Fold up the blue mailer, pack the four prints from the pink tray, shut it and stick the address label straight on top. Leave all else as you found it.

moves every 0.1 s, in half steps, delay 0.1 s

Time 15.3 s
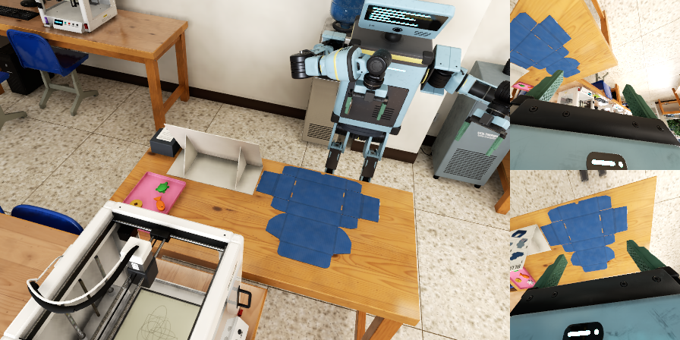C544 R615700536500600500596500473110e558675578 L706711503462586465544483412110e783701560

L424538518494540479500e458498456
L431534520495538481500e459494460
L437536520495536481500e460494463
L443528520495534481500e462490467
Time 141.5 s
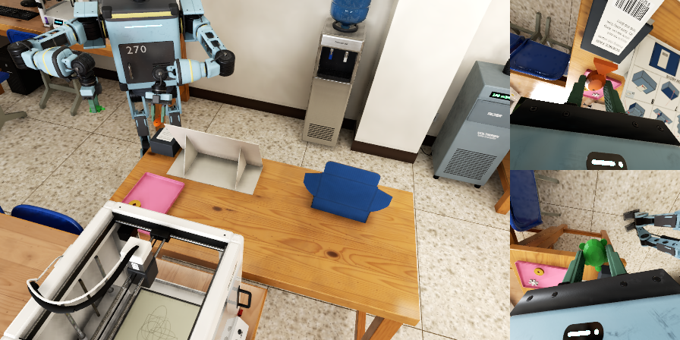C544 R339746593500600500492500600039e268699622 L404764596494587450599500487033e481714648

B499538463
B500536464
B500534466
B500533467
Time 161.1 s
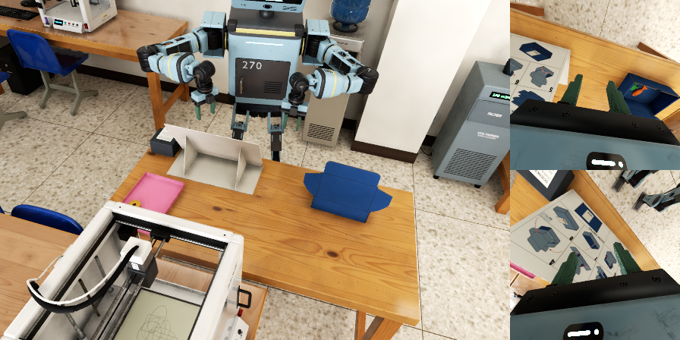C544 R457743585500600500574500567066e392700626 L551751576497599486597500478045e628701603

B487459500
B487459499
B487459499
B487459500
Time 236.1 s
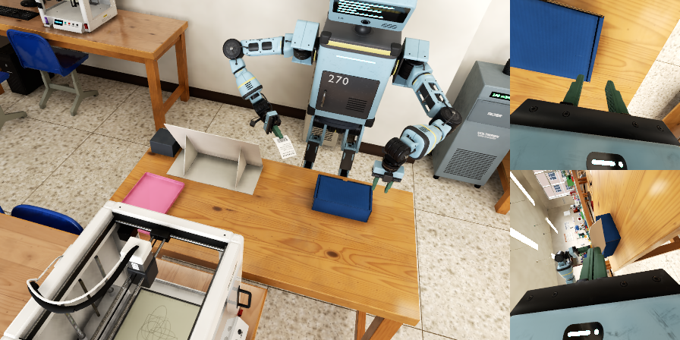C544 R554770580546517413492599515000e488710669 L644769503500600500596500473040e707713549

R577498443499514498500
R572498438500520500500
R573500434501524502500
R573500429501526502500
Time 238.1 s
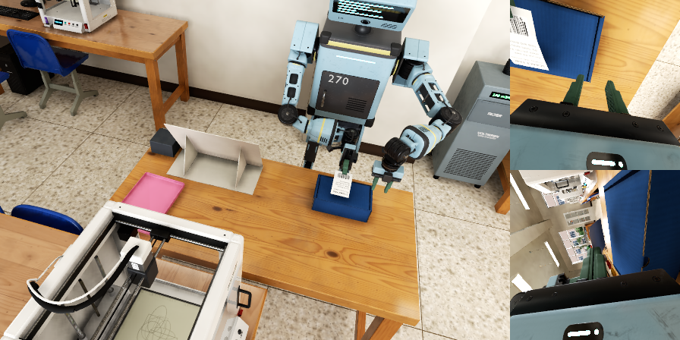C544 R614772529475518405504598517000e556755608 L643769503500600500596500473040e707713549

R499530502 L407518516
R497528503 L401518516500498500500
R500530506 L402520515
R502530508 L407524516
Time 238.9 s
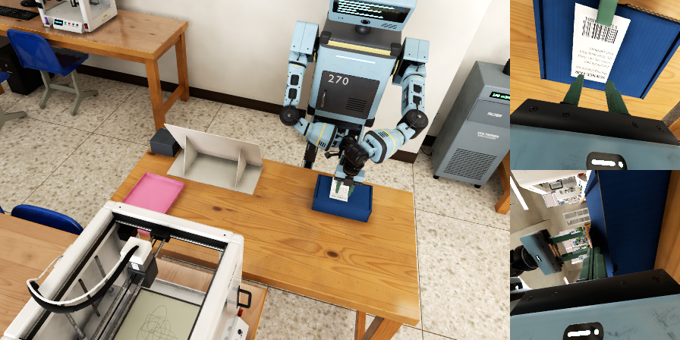C544 R614785530475518405505598517000e558759611 L609784510500600501597500474040e675719550

L496532501498498501500
L500530500
L500520500
hold
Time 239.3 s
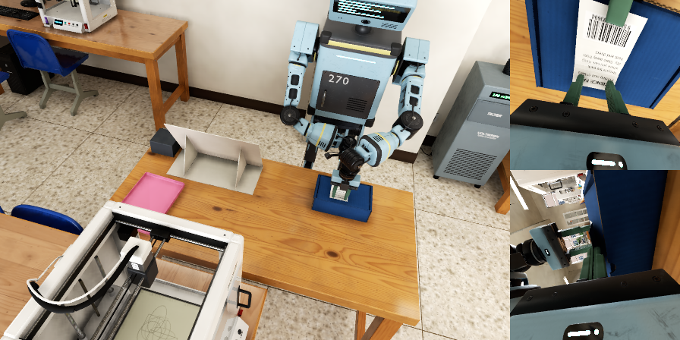C544 R614785530475517405505598517000e559759612 L608789510500600499597500475041e672722552

hold
hold
R500498500500500500510
R500494500
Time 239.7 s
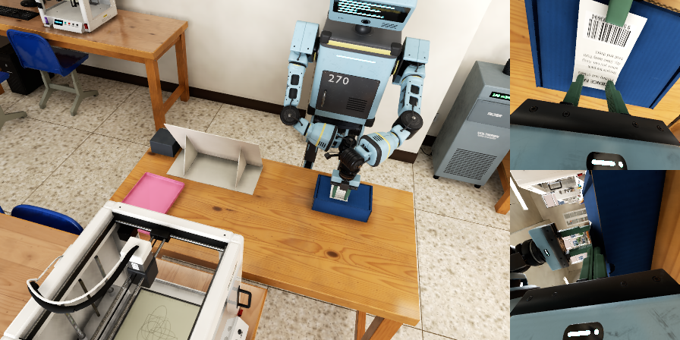C544 R614785530475518405505598517003e559759612 L608789510500600499597500475041e672722552

hold
R499494504
R498490521
R489484543e476504509
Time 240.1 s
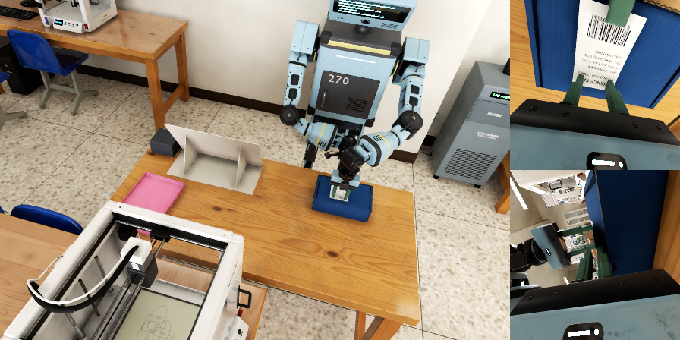C544 R614784531475518405505598517010e558759612 L608789510500600499597499475041e672722552

R454476542e441496513
R415470531500500500507e409488518 L501510502
R393468520506500498500e393478524 L504494522
R388470517513502496518e394470528 L510478541
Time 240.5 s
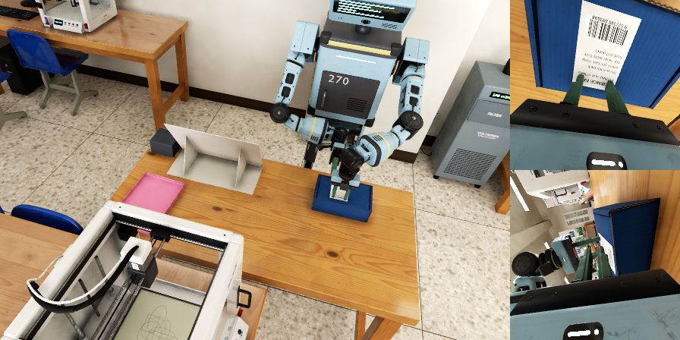C544 R599779540476520405505598519017e540757616 L608789511501600499597499475040e674723552

R390470515520502496500e396458530 L514482548
R392476516524500495511e400452535 L514502542
R392480516525500493500e403446538 L508526529
R398480515523502493500 L501530512
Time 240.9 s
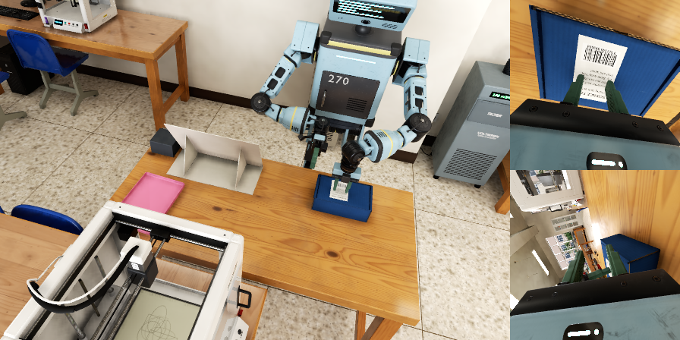C544 R579773543476534409508594533040e523750622 L611788519500600499597500475040e681723551

R436486508515502496500 L501520502
R478498502 L502512506
L507492523
L512476542
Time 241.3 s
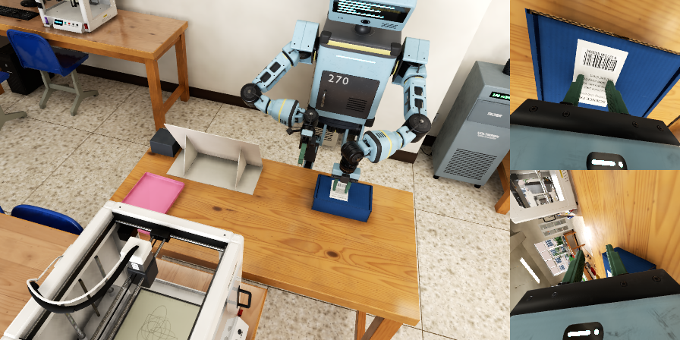C544 R568771545477543412511590541040e512742627 L611789521500600499597499475040e681725551

L513480544
L510504543
L506528529
L503532512
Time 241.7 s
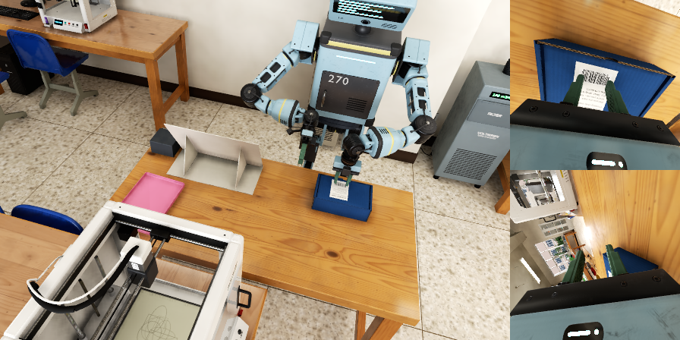C544 R568771545477542412511591541040e512743627 L613788530500600499597500475040e687726551

L501520502
hold
hold
hold
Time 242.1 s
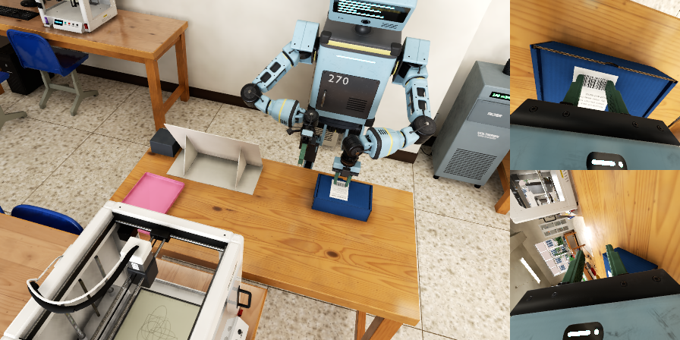C544 R568771545477542412511591541040e512743627 L613790530500600499597499475041e688727552

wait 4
R499500496
hold
hold
hold
R499492498500500500523 L506474500e508480491
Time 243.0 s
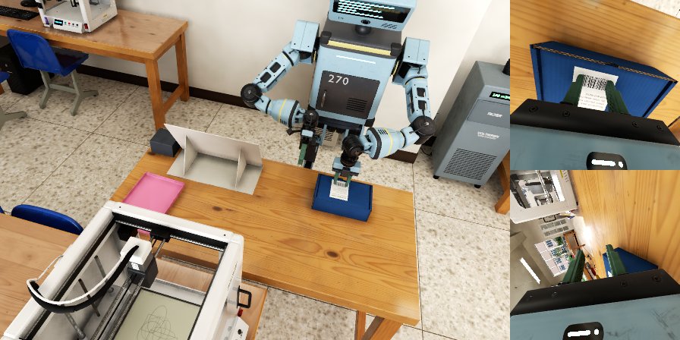C544 R568771545477542412511591541040e512743627 L613790530500600498597499475041e688727552

R499484498500500500540 L514436498502502501513
R498476499500500500540 L538418487
R498482501500500500540 L568436485502500499524
R500482500500500500537 L586454482
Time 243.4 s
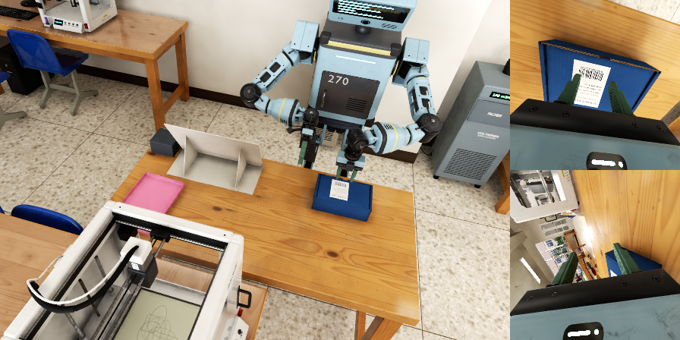C544 R568768544477542412511591541073e511742626 L617779529500600499597500474054e693722550

R502484499 L592464480500500500514
R500490500 L594470479
L594470479502500499515e580474512
L594468479
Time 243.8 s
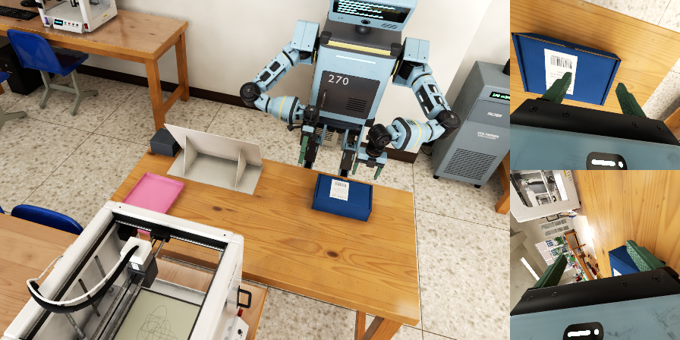C544 R568765545477542412511591541110e511741626 L639770525500600499597500474088e715716551

L593468477500500500515
L593468477
L588472481
L555484488
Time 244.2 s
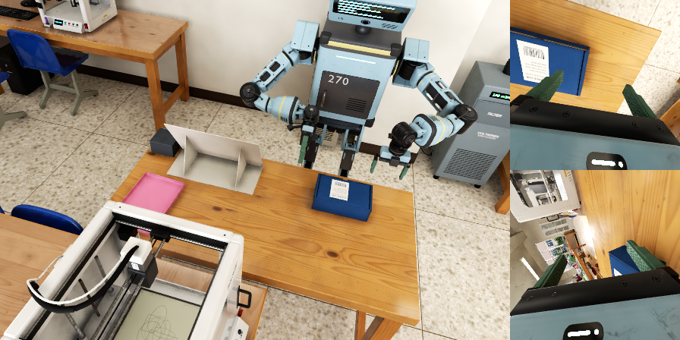C544 R568764545477542412511591541110e511741626 L659763520499600500597501474110e730711557

R500502500
L500500500
hold
hold
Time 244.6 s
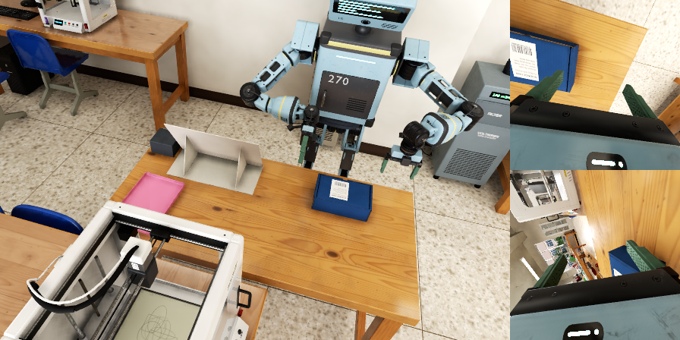C544 R568765545477542412511591541110e511741626 L664761519500600500597500474110e732710557

L500502500
R502500501
L499504498
hold
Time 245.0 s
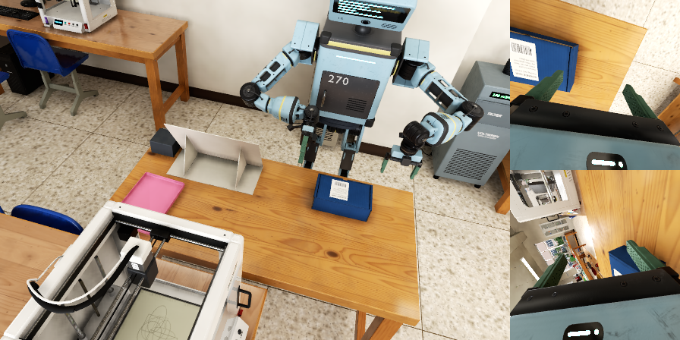C544 R568765545477542412511591541110e511741626 L664761519500600500597500475110e732710557

hold
hold
hold
hold
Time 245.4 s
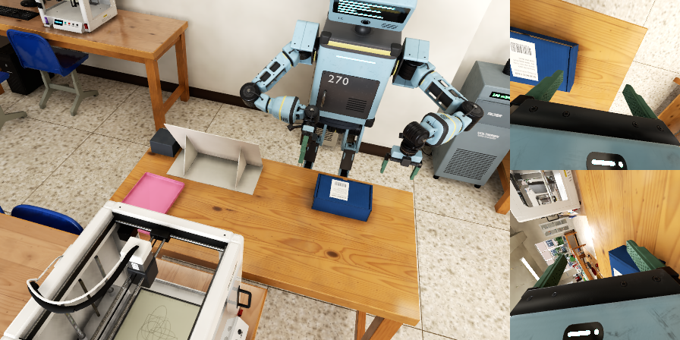C544 R568765545477542412511591541110e511741626 L664762519500600500597500475110e731710557

hold
hold
hold
hold
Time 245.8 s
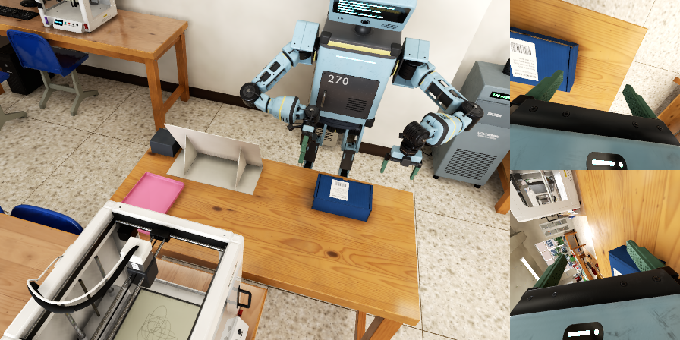C544 R568765545477542412511591541110e511741626 L664762519500600500597500475110e731710557

done
